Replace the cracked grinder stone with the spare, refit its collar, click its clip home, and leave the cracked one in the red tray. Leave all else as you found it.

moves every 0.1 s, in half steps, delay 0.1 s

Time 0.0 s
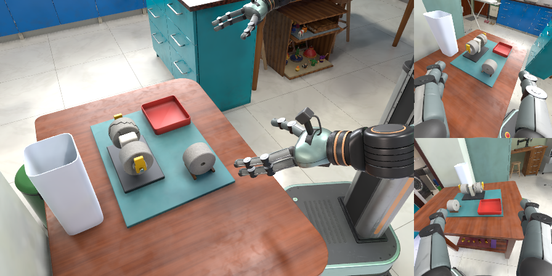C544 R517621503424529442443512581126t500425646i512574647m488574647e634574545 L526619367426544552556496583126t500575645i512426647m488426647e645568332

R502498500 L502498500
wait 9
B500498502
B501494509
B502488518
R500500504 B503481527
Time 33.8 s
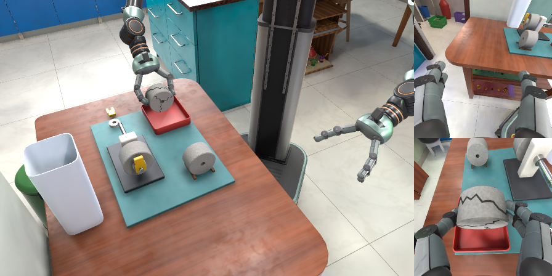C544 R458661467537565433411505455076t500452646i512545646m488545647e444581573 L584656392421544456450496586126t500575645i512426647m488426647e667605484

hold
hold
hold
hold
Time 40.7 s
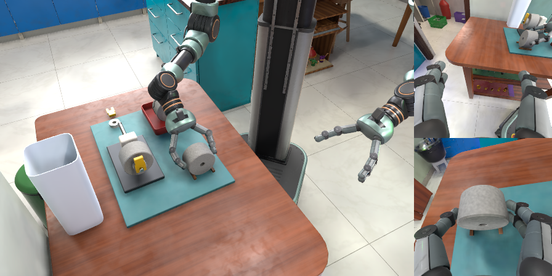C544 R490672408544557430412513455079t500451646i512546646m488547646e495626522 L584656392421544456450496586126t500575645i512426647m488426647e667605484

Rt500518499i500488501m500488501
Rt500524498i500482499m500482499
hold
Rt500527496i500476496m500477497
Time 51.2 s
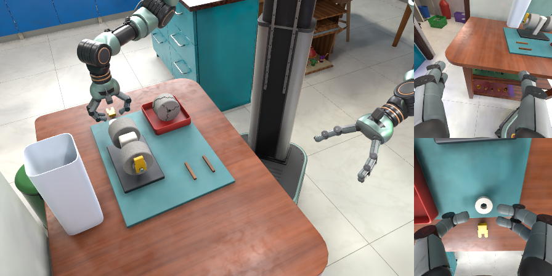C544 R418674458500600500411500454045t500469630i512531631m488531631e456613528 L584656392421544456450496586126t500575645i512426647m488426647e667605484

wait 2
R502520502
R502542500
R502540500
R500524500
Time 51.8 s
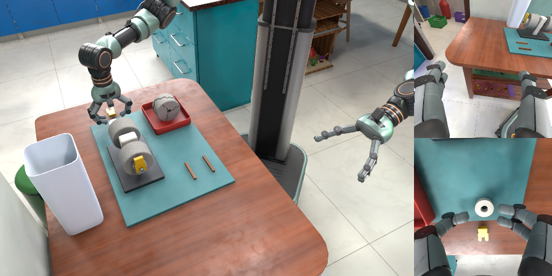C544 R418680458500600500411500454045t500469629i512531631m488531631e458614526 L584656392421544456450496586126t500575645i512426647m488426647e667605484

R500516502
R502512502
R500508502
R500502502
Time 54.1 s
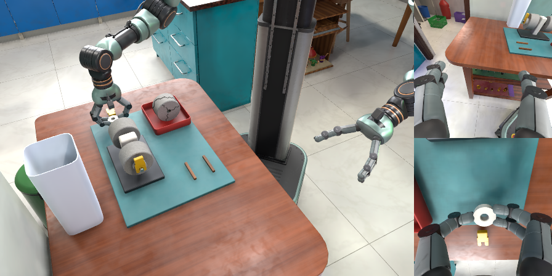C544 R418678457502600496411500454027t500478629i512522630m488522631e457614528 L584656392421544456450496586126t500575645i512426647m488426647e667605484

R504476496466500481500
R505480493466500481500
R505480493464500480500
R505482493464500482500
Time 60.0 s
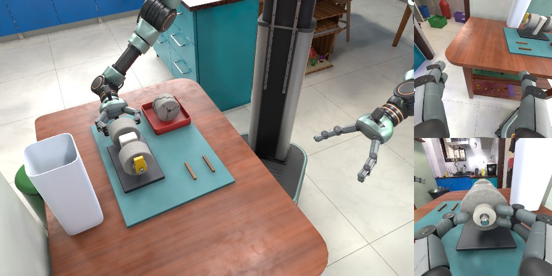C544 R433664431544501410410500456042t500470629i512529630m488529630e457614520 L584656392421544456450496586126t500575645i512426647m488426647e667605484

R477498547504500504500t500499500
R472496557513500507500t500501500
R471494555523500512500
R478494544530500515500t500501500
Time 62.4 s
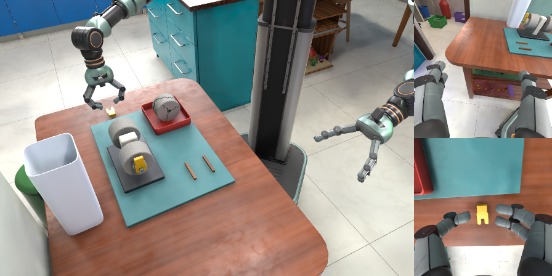C544 R411674472506599488410500456039t500471630i512528631m488527631e445600548 L584656392421544456450496586126t500575645i512426647m488426647e667605484

R495512513521500510500
hold
R500500502
hold
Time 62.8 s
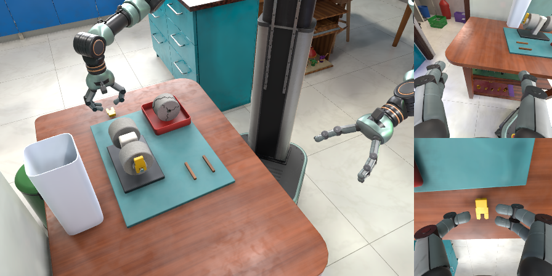C544 R410676474501600500410501456039t500471630i512528631m488527631e449606542 L584656392421544456450496586126t500575645i512426647m488426647e667605484

hold
hold
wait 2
R504524502500498502500
R506546501
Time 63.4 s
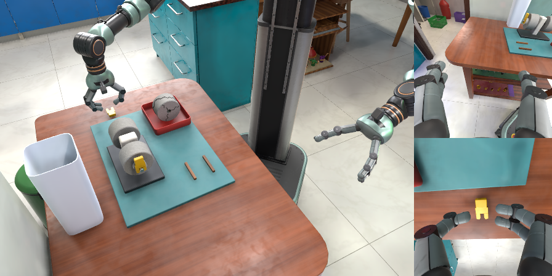C544 R410677474500600500410501456039t500471630i512528631m488527631e449606542 L584656392421544456450496586126t500575645i512426647m488426647e667605484

R506542499498500502500
R502524500498500502500
R500516502
R500514502
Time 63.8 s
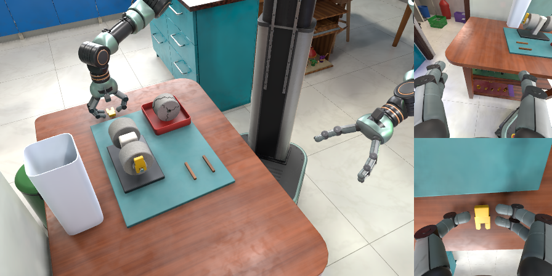C544 R410685474499600500411499455039t500471630i512528631m488527631e453610540 L584656392421544456450496586126t500575645i512426647m488426647e667605484

hold
hold
R502500502t500505500i500496500m500496500
Rt500513500i500488500m500488500
Ri500488500m500488500
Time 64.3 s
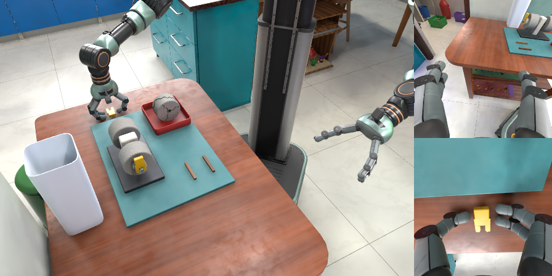C544 R411686474499600500411499455035t500473630i512526631m488525631e453610539 L584656392421544456450496586126t500575645i512426647m488426647e667605484

Rt500509500i500488500m500489500
Rt500494500i500500499m500499500
Rt500500497i500497497m500495497
Rt500506494i500493495m500491495
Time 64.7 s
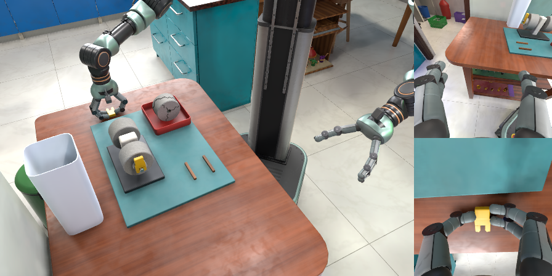C544 R411686474499600500411499455023t500478630i512518631m488518632e453610539 L584656392421544456450496586126t500575645i512426647m488426647e667605484

Rt500513492i500489494m500489494
Rt500511494i500491496m500491495
Rt500513494i500489496m500488495
hold
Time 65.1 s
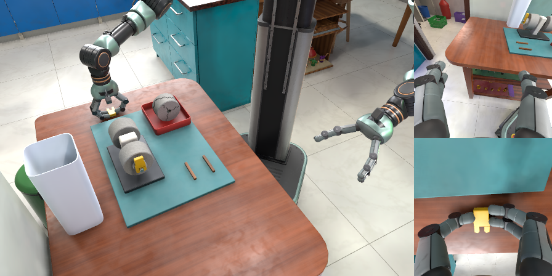C544 R411686474499600500411499455020t500479628i512515629m488517630e453610540 L584656392421544456450496586126t500575645i512426647m488426647e667605484

Rt500514493
Rt500514493
R500494500
R500478500
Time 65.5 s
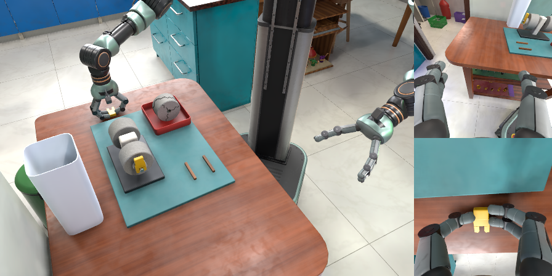C544 R411686474499600500411499455019t500479629i512515630m488516630e453610540 L584656392421544456450496586126t500575645i512426647m488426647e667605484

R502460498496500498500
R505450493485500491500
R509448487474500484500
R512452481468500483500
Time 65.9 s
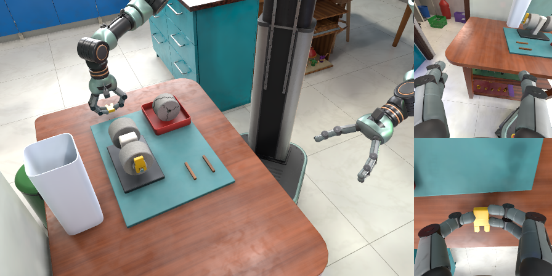C544 R411679473501600495411499455019t500479629i512515630m488516630e450607543 L584656392421544456450496586126t500575645i512426647m488426647e667605484

R514456479466500483500
R514458479466500481500
R512458479466498481500
R512460479466500481500
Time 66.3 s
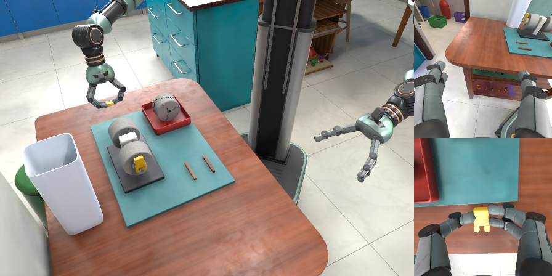C544 R414669467515594469411500455019t500479629i512515630m488516630e441594554 L584656392421544456450496586126t500575645i512426647m488426647e667605484

R514462479468500483500
R514462477466500483500
R516464474466500481500
R516468474466500481500
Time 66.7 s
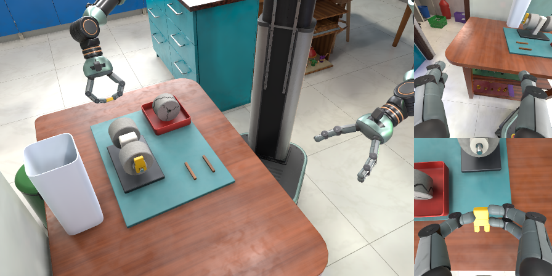C544 R417662462525584451411500455019t500479629i512515630m488516630e439588557 L584656392421544456450496586126t500575645i512426647m488426647e667605484

R517470470466500483500
R519472468466500483500
R521476466466500481500
R522478462466500481500
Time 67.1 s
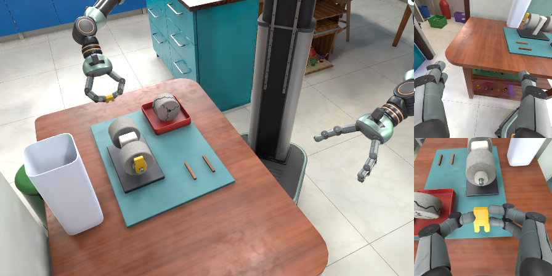C544 R420655455535563431411500455019t500479629i512515630m488516630e441591557 L584656392421544456450496586126t500575645i512426647m488426647e667605484

R524482459468500483500
R524488455468500483500
R525490453466500483500
R527490451466500483500
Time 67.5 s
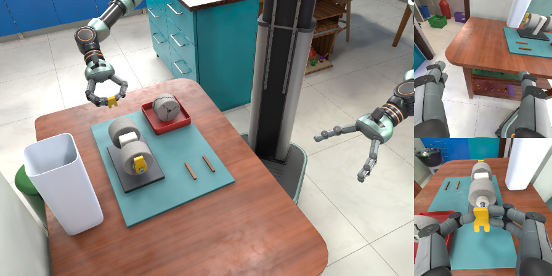C544 R424651446541543420411500455019t500479629i512515630m488516630e445598553 L584656392421544456450496586126t500575645i512426647m488426647e667605484

R525492453468500483500
R524492457470500485500
R521494468477500488500
R512496483487500493500
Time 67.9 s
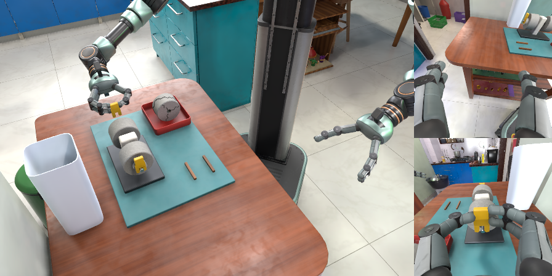C544 R430649436545518412411500455019t500479629i512515630m488516630e452608543 L584656392421544456450496586126t500575645i512426647m488426647e667605484

hold
hold
R500498502
hold
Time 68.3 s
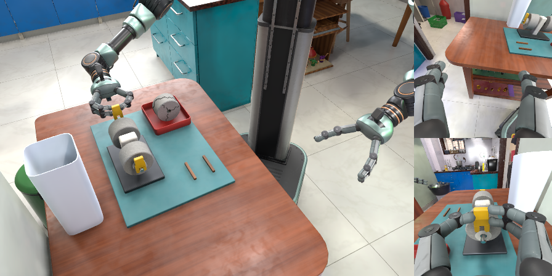C544 R431649433545511411411500455019t500479629i512515630m488516630e453610539 L584656392421544456450496586126t500575645i512426647m488426647e667605484

hold
hold
R500502502496500502500
R500508502494500505500i500489494
R500518502
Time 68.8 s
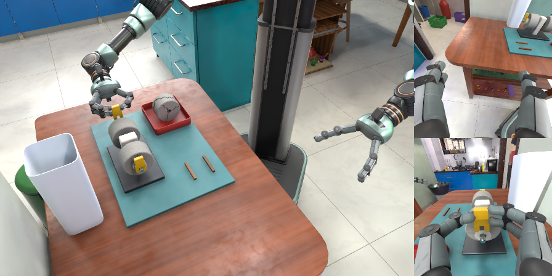C544 R431650433545510411411499455019t500479629i512515630m488516630e454611539 L584656392421544456450496586126t500575645i512426647m488426647e667605484

R502524500498500500500
R502516502
hold
R500498502
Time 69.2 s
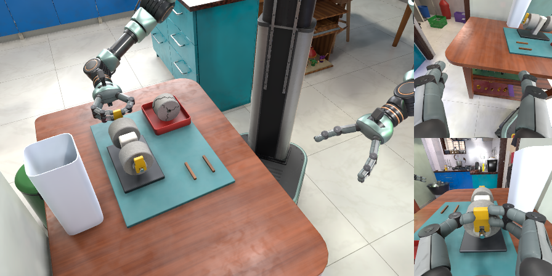C544 R431653433545510411411498455019t500479629i512515630m488516630e455612536 L584656392421544456450496586126t500575645i512426647m488426647e667605484

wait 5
R502500500
R502502500
R502506502
R500508502
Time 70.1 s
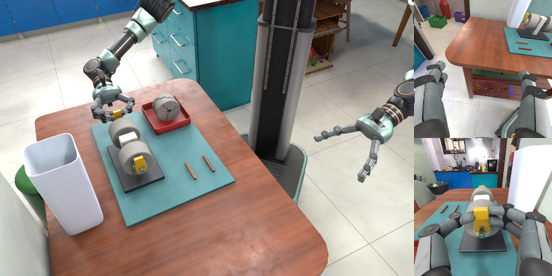C544 R431654433545510411411498455019t500479629i512515630m488516630e455612535 L584656392421544456450496586126t500575645i512426647m488426647e667605484

R500508502
R500508502
R502508502
hold
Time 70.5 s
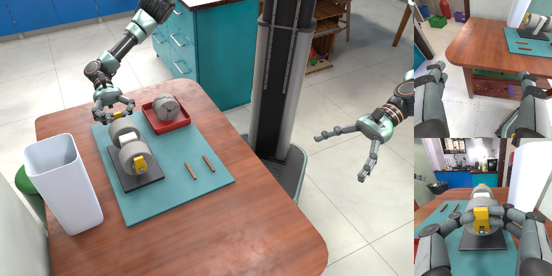C544 R431656433545509411411498455019t500479629i512515630m488516630e455612534 L584656392421544456450496586126t500575645i512426647m488426647e667605484

R500500502
hold
hold
R502504502
R502508500
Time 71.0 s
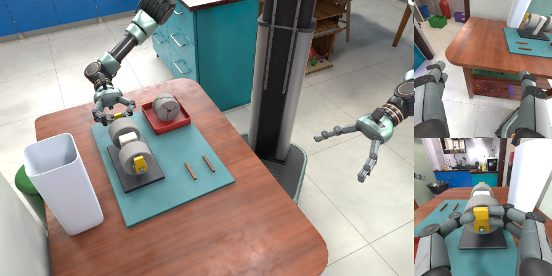C544 R431657433545510411411498455019t500479629i512515630m488516630e456613533 L584656392421544456450496586126t500575645i512426647m488426647e667605484

R500510500
R500514502
hold
R500512502
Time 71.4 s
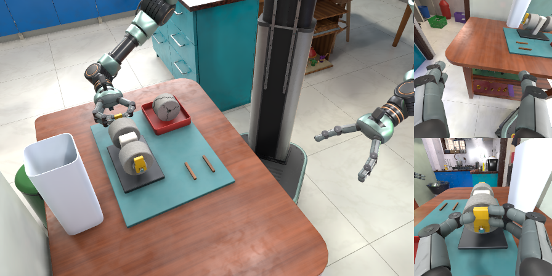C544 R431658433545509411411497455019t500479629i512515630m488516630e456613531 L584656393421543456450496586126t500575645i512426647m488426647e667605484

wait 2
R500506502
R500502502
R500496502
R500492502
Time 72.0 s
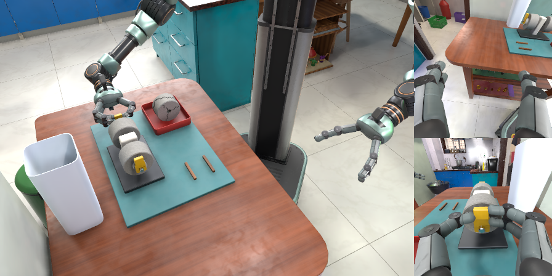C544 R431658433545510411411498455019t500479629i512515630m488516630e456613532 L584656392421544456450496586126t500575645i512426647m488426647e667605484

R500492502
hold
hold
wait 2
R502498502
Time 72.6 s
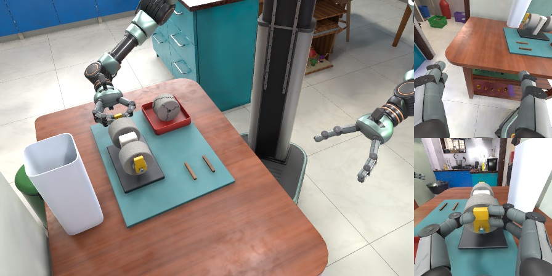C544 R431657433545510411411498455019t500479629i512515630m488516630e456613533 L584656392421544456450496586126t500575645i512426647m488426647e667605484

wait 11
Rt500511495i500491495m500490496
Rt500504499i500496499m500496499
Rt500499500i500501500m500501500
Rt500498500i500502500m500502500
Rt500497499i500503499m500503499
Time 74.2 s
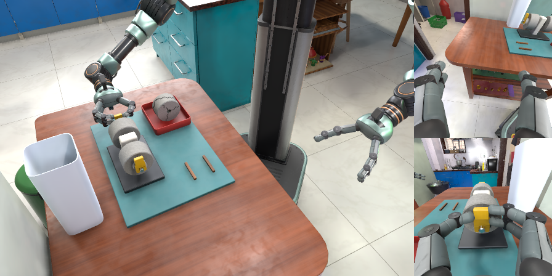C544 R431657433545510411411498455023t500478629i512517630m488518631e456613533 L584656392421544456450496586126t500575645i512426647m488426647e667605484

Rt500496500i500504500m500504500
Rt500494500i500508500m500508500
Rt500497500m500506500
Rt500499500
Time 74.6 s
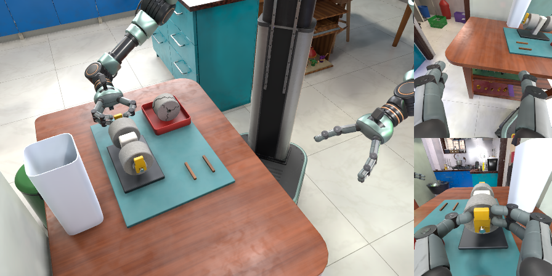C544 R431657433545510411411498455032t500473629i512522630m488523631e456613533 L584656392421544456450496586126t500575645i512426647m488426647e667605484

Ri500502501
R500498504
R492494519
R480488538500500502500
